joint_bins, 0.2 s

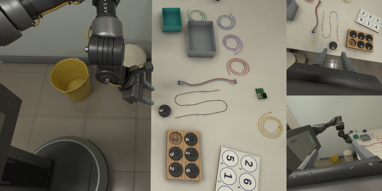R joints 44 48 -9 122 -61 44 -97, 404 -176 407, -17 98 -7, 98 16 -8, 110. L joints 96 39 -105 132 -78 -40 -1, 519 238 151, 58 -3 -81, -5 -100 0, 44. Torso joints 738. Camera 496 -79 844, 0 42 -91, 100 1 0

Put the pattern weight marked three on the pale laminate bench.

128 128 128 128 128 128 128 255 134 127 122 130 131 129 131 103 129
